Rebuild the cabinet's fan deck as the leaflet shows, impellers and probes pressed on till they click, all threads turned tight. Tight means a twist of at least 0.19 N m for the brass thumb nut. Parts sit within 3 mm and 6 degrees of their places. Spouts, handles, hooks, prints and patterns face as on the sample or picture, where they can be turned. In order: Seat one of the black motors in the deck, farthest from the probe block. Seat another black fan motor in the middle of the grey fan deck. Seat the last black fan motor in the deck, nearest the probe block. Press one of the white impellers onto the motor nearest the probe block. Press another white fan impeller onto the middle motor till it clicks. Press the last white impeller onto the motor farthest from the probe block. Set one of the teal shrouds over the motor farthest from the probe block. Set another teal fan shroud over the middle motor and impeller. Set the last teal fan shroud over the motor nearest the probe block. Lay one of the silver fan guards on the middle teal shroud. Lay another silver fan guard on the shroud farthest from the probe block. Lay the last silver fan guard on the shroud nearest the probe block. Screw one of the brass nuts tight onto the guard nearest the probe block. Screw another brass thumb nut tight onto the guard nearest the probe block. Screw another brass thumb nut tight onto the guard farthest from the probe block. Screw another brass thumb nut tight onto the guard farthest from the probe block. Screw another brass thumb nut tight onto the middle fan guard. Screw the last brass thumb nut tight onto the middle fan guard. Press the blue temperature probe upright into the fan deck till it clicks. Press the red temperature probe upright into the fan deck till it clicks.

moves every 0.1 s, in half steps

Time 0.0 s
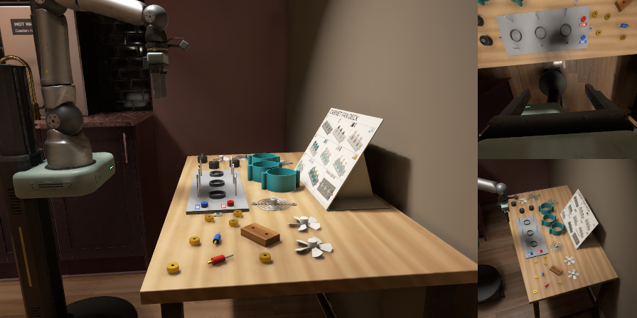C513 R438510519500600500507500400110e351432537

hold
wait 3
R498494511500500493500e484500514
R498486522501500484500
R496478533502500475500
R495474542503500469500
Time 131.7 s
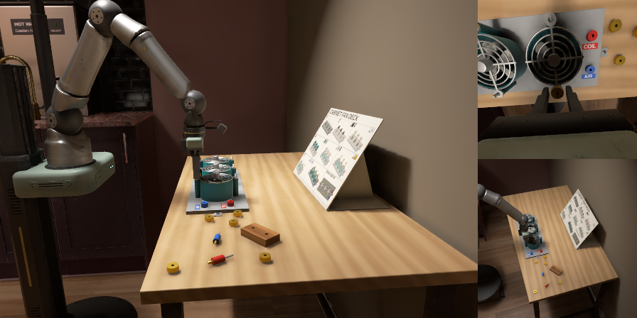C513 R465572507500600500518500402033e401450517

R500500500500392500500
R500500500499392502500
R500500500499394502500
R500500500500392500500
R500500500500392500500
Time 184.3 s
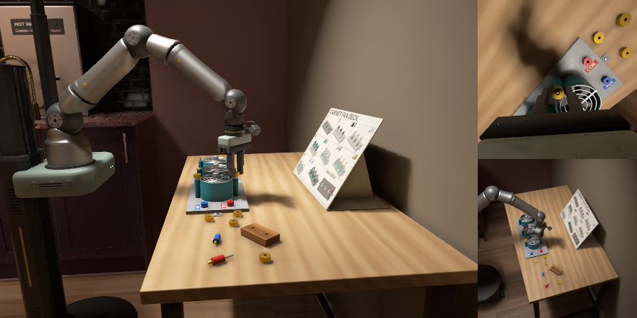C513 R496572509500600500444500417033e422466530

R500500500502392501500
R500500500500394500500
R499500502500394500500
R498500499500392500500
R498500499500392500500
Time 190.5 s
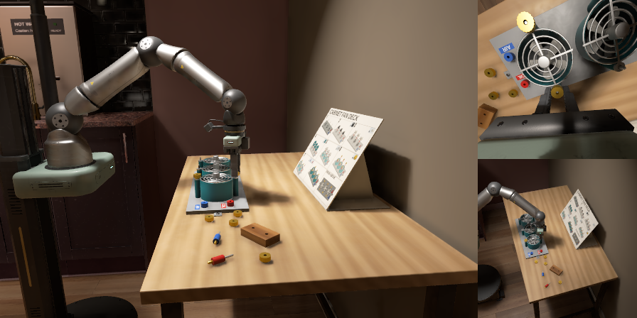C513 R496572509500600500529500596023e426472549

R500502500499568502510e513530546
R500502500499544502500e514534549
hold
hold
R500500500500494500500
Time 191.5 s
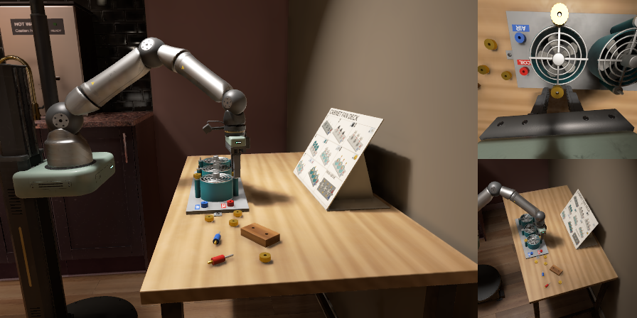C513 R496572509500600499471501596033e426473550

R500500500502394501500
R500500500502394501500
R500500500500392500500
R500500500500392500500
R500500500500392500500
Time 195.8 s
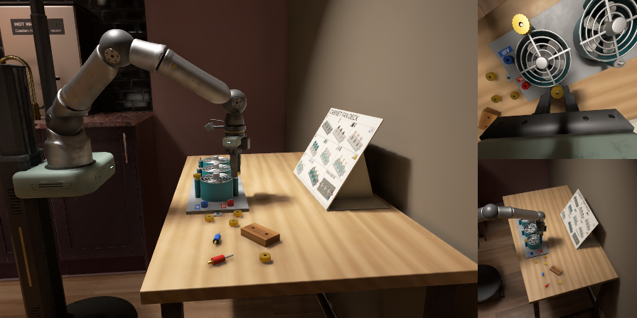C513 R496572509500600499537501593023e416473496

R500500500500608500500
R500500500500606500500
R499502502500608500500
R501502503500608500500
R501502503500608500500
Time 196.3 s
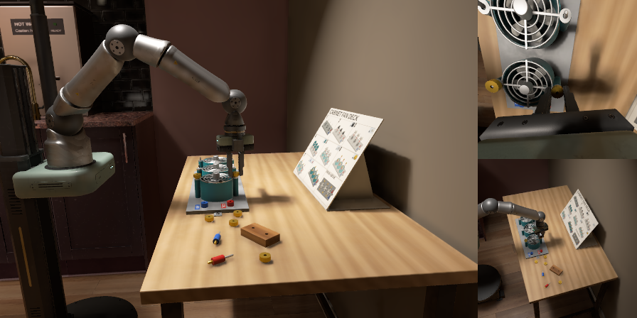C513 R496572509500600500597500525023e417469505

R502502501500608500500
R502502501500606500500
R502502501500608500500
R502502501500608500500
R503502502499608502500
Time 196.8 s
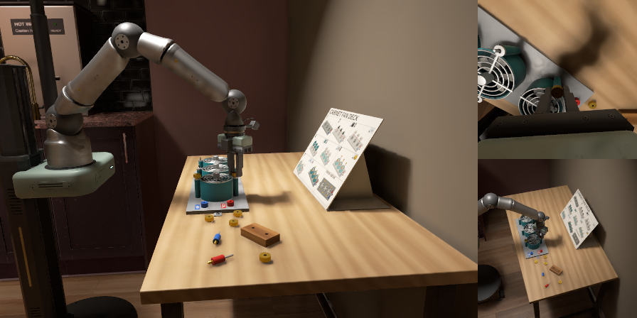C513 R495572509500600501564501423023e419466514

R503502502499608502500
R503502502498608499500e505496527
R503502502499606497500
R503502499498608499500
R503502499500608500500
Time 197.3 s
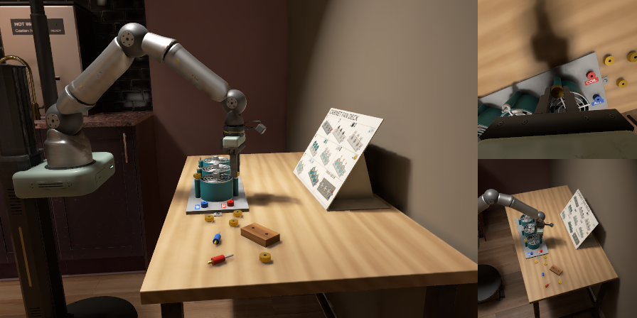C513 R495573509499600500467500406023e420466522

R503502499500608500500
R503502499498608499500
R503502499498606499500
R503502499498606499500
R503502499498608499500
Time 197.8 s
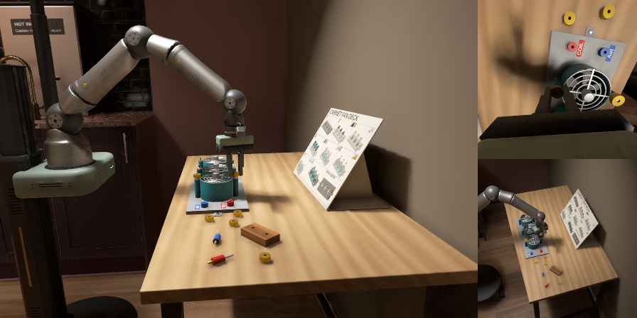C513 R496573509500600500402500479023e422466532

R501502498500608500500
R501502498500608500500
R501502498498608499500
R501502498497608501500
R501502498500608500500
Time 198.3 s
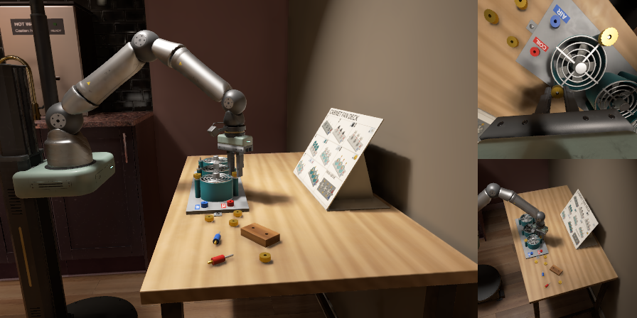C513 R496573509500600500432500574023e424469541

R501502498500608500500
R500502500500606500500
R500502500499602502500
R500502500499584502500
R500502500498564499500
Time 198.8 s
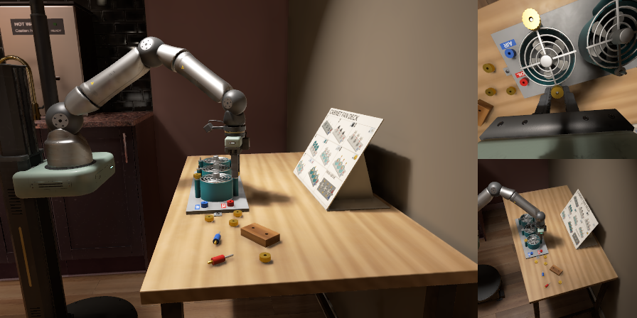C513 R496573509500600500521500598023e426472549

R500502500498554499500
R500502500499548502500e512528538
R500502500499530502500
Re504514519
hold
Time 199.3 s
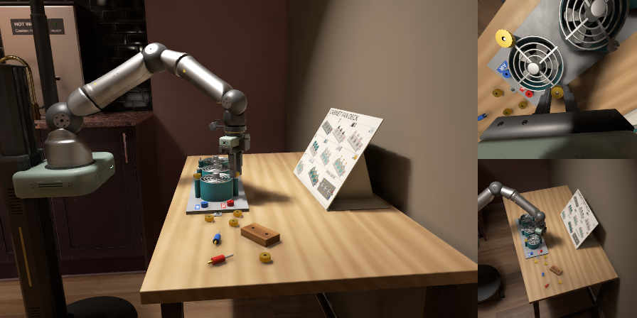C513 R496573509500600500553500585023e428477556

hold
R500500500500498500510
hold
hold
hold
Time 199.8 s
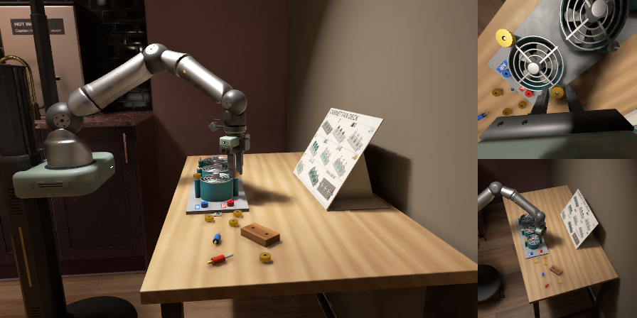C513 R496573509500600500552500585033e428477556

R500500500498494499500
R500500500500456500500
R499500502500416500500
R501500498500400500500
R500500500500396500500
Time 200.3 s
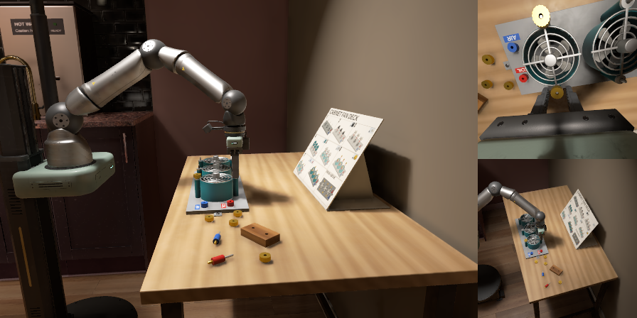C513 R496573509500600500492500600033e427474552

R501500498500396500500
R500500500500396500500
R502498501500396500500
R500498500500394500500
R498500499502396501500
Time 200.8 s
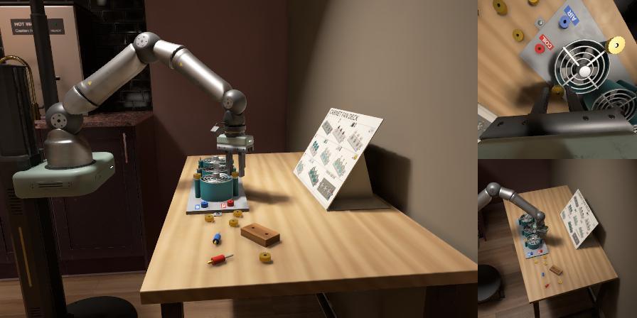C513 R496573509501600500412501547033e425469543

R500500500502396501500
R500500500500396500500
R500500500500404500500
R500500500500440500500
R500500500500480500500
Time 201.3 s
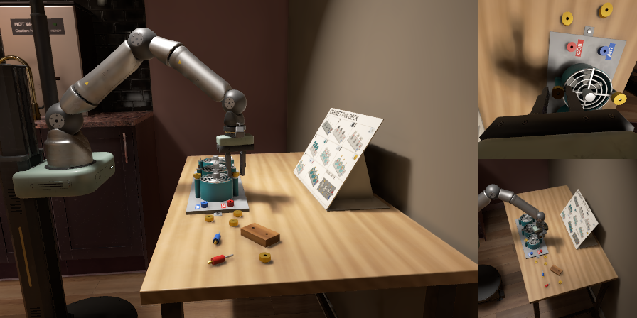C513 R496573509500600500404500474033e423467535

hold
R500500500500500500467
hold
hold
hold
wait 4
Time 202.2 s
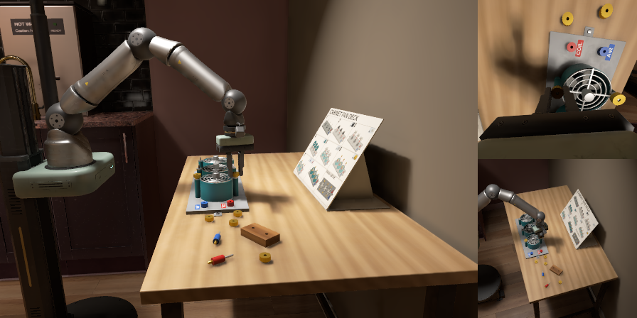C513 R496573509500600500404500472023e423467535

R502500501500534500500
R502500501500568500500
R502500501500578500500
R502500501500578500500
R502500501500580500500
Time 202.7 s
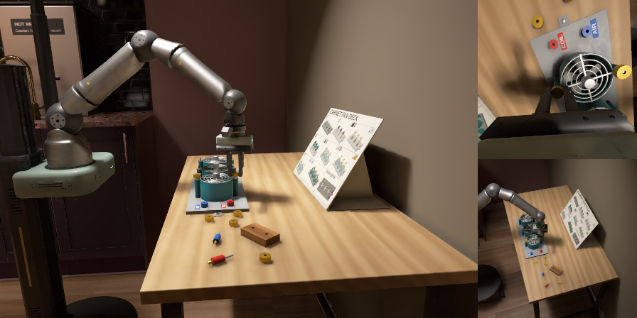C513 R496573509500600500402500518023e424468540

R502500501500578500500
R500500500500494500500
hold
R499500497500484500500
hold
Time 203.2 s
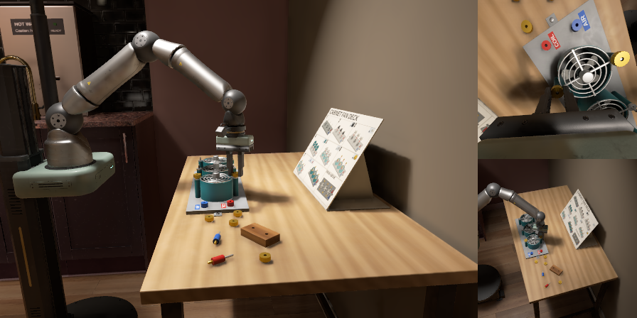C513 R496573509500600500407500537023e424468541

hold
R499500497500520500500
R499500497500536500500
R500500500500530500500
hold
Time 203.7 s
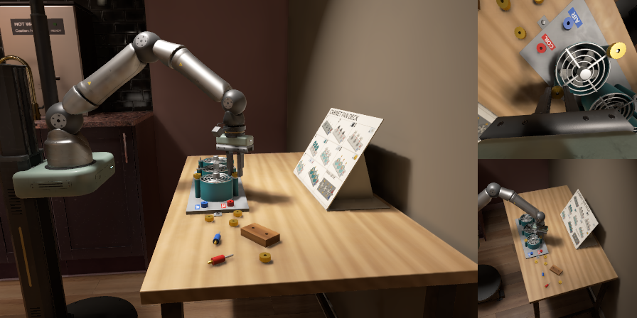C513 R495573509500600500414500551023e425469542

hold
R500500500500502500510
hold
hold
hold
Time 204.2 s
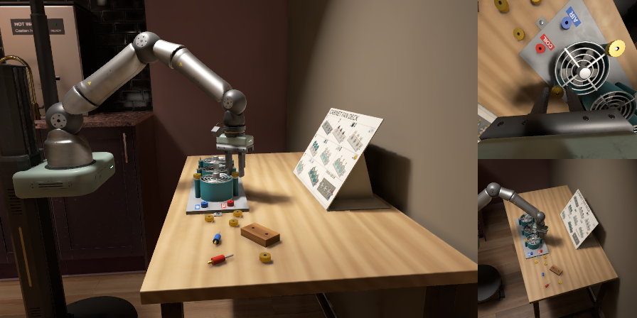C513 R496573509500600500415500552033e425469542

hold
hold
R500478496500496500500
R500458488500486500500
R498464458500456500500
R497484430500422500500
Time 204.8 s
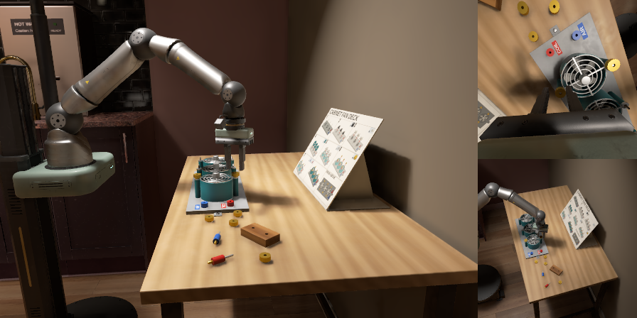C513 R495566502500600500405500530033e423466539

R496508412500406500500
R496524412500402500500
R496536412500402500500
R497536411500402500500
R497534411500402500500
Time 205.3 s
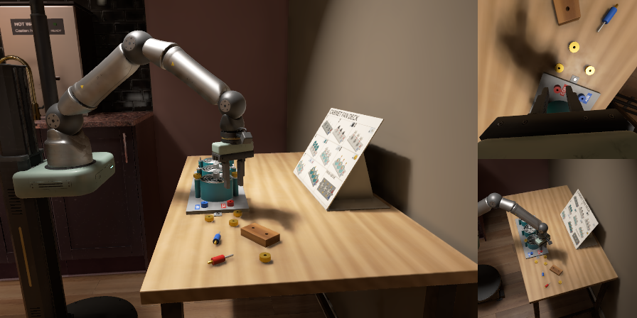C513 R494573478500600500419500441033e424472518

R496534412500402500500
R495536414500402500500
R498538421498410499500
R498534442498434499500
R498528466500460500500
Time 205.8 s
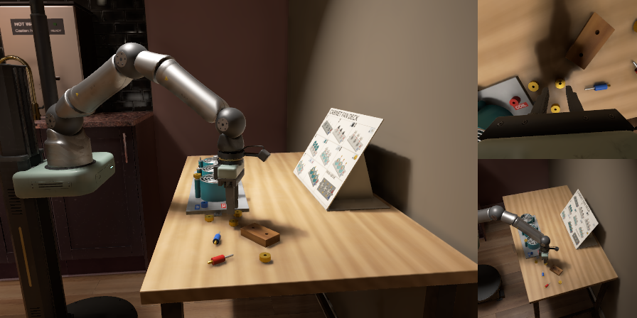C513 R494583458500600500483500401033e424482500

R500516486500482500500
hold
hold
hold
hold
R503514499
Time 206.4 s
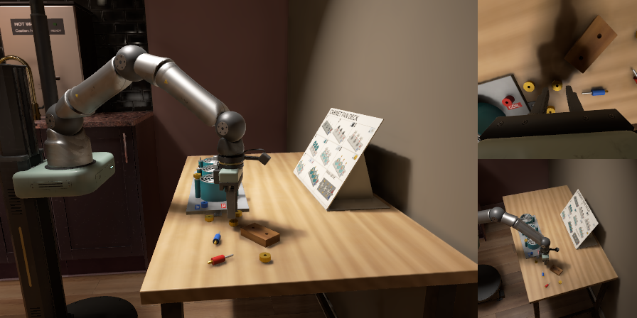C513 R494584457500600500487500401033e424484498

R506528499
R504532500
R502526501
R500516500
R498508499
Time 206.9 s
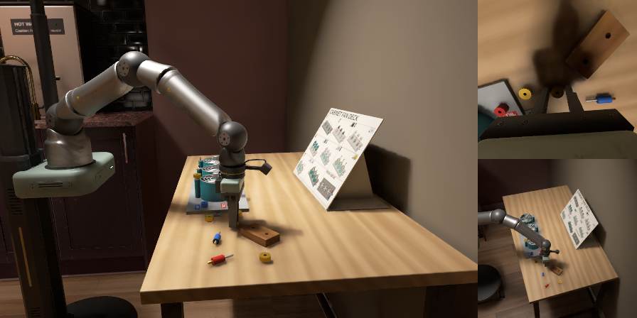C513 R494591457500600500487500401033e426489497

R500502500
hold
R500500500501500498467
hold
hold
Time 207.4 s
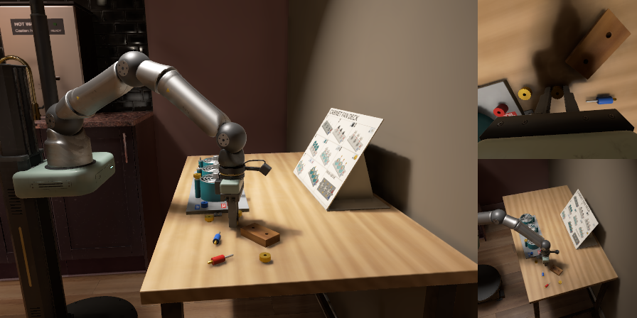C513 R494591457501600500487500401023e426488496

hold
hold
hold
R500476500
R500448500
R499420502500498500500
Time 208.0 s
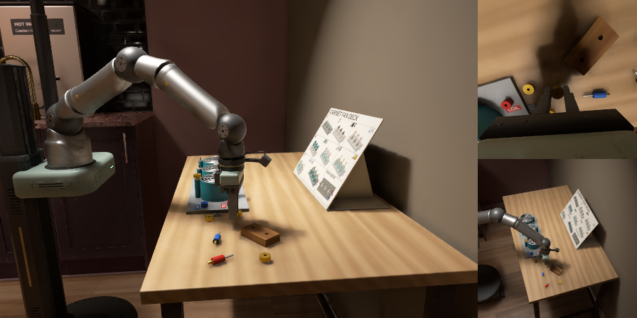C513 R494584457501600500487500401023e425485497

R497406508499492502500
R490410531499468502500
R482428562502440501500
R476458584502418501500
R473484596500406500500
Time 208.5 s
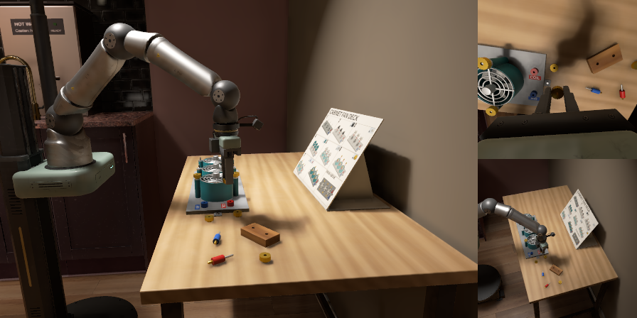C513 R490566472500600500538500407023e416469503

R469496601500400500500
R468498603500398500500
R469500601502398501500
R471500602502398501500
R469500601500398500500
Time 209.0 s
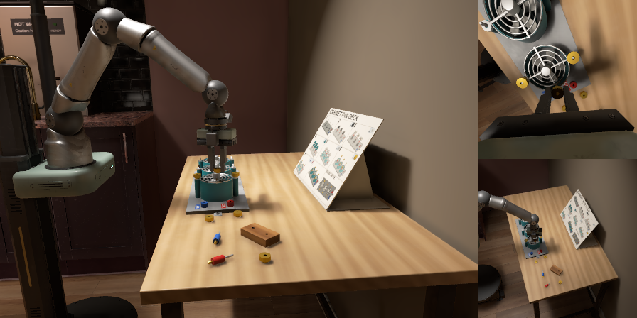C513 R481565500500600500598500480023e407457509

R469500601500400500500
R471500602500400500500
R472500601502400501500
R469500601502398501500
R469500601500400500500
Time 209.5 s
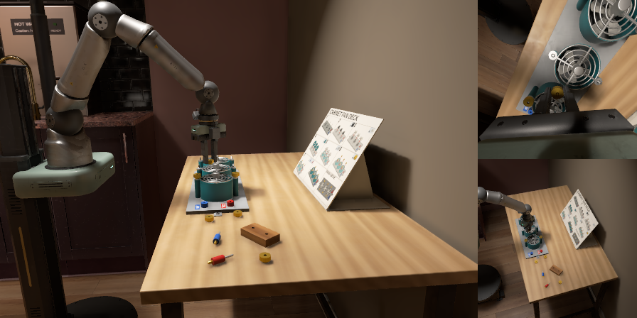C513 R473565528500600500572500570023e403452513

R469500601500400500500
R471500602500398500500
R469500601502398501500
R468500603502400501500
R470502600500402500500
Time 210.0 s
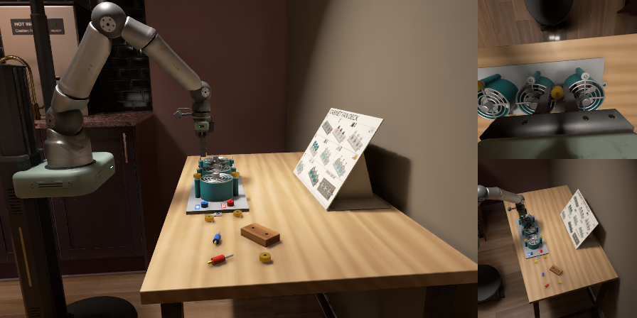C513 R464565556500600500483500599023e404452517

R472506593500406500500
R480510570500430500500e527522498
R488514542502458501500e527526487
R495512518502482501500e518518490
R500506504500496500500
